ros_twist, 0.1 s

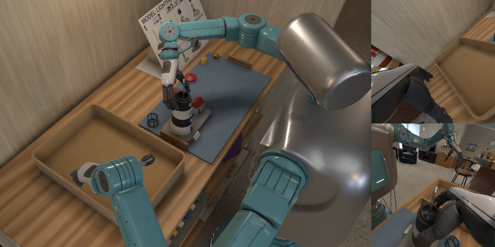R 486 -21 180, -48 -5 -88, -10 100 0, 80, tips 15 -1 124, 21 94 125, 4 94 126. L 443 422 247, 0 0 -100, -100 0 0, 96, tips 15 12 123, 21 -106 124, 4 -106 125. Base. Camera 85 647 975, 32 -56 -77, -84 -53 4

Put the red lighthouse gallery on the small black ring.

right_twist: {linear: {x: 0.081, y: 0.001, z: 0.066}, angular: {x: 0.00, y: 0.00, z: 0.00}}
right_gripper: {position: 0.082}
right_thumb: {thumb_x: 0.000, thumb_y: 0.000, thumb_z: 0.000}
right_index: {index_x: 0.000, index_y: 0.000, index_z: 0.000}
right_middle: {middle_x: 0.000, middle_y: 0.000, middle_z: 0.000}
left_twist: {linear: {x: 0.000, y: 0.000, z: 0.000}, angular: {x: 0.00, y: 0.00, z: 0.00}}
left_gripper: {position: 0.096}
left_thumb: {thumb_x: 0.000, thumb_y: 0.000, thumb_z: 0.000}
left_index: {index_x: 0.000, index_y: 0.000, index_z: 0.000}
left_middle: {middle_x: 0.000, middle_y: 0.000, middle_z: 0.000}
cmd_vel: {linear: {x: 0.000, y: 0.000}, angular: {z: 0.00}}
